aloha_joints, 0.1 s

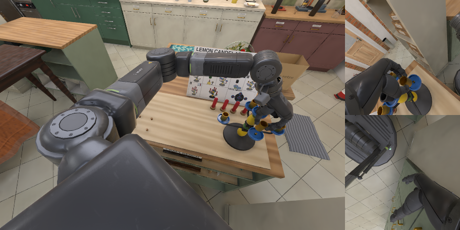R joints -32 12 1 118 0 -108 0, 38 -296 735, -86 -17 -48, 50 -9 -86, 96, tips 15 -12 123, 24 105 124, 6 106 125, -10 40 66, -21 39 60. L joints 80 27 -77 95 88 -63 -10, 459 -16 1055, 0 0 -100, -26 97 0, 20, tips 15 -25 124, 24 -60 126, 6 -60 125, -10 -42 56, -22 -42 51. Torso joints 368. Base. Head 44 53. Camera 45 51 1452, 43 42 -80, 69 -72 0
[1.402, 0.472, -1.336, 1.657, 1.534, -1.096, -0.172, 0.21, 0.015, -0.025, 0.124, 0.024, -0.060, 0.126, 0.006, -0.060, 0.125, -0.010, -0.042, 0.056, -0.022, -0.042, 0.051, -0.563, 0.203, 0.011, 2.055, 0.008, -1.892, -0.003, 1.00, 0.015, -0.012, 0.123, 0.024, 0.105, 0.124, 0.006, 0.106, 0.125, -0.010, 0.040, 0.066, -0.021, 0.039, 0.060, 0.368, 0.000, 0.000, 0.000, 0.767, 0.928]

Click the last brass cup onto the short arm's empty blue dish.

[1.401, 0.478, -1.335, 1.664, 1.535, -1.097, -0.171, 0.05, 0.017, -0.048, 0.117, 0.022, -0.048, 0.122, 0.006, -0.049, 0.120, -0.010, -0.042, 0.057, -0.022, -0.042, 0.051, -0.563, 0.203, 0.011, 2.055, 0.008, -1.892, -0.003, 1.00, 0.015, -0.012, 0.123, 0.023, 0.106, 0.124, 0.006, 0.106, 0.125, -0.010, 0.040, 0.066, -0.022, 0.039, 0.061, 0.368, 0.000, 0.000, 0.000, 0.766, 0.928]
